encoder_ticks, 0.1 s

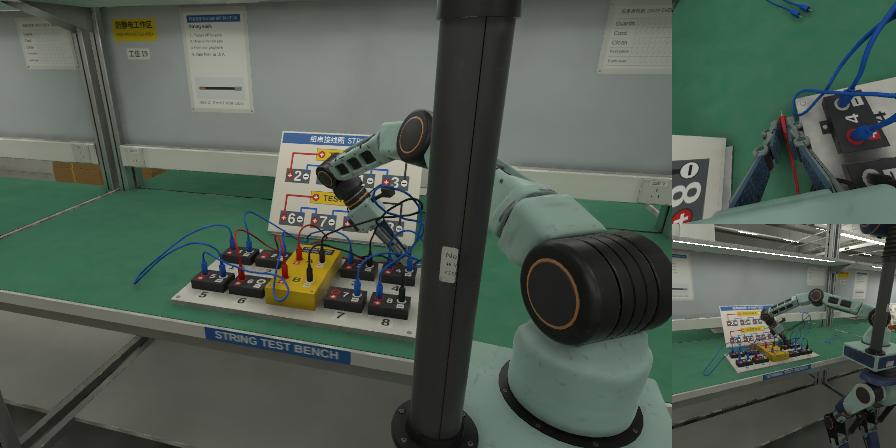R joints -37 71 20 48 -49 94 -40, 535 301 873, 11 -64 -76, -99 -16 0, 12. Torso joints 352. Base. Camera -438 103 1357, 86 34 -37, 37 -93 -1
1625,2860,2281,2589,1489,3120,1595,12,352,0,0,2048

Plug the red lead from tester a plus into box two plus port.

1627,2838,2281,2603,1492,3123,1592,0,352,0,0,2048
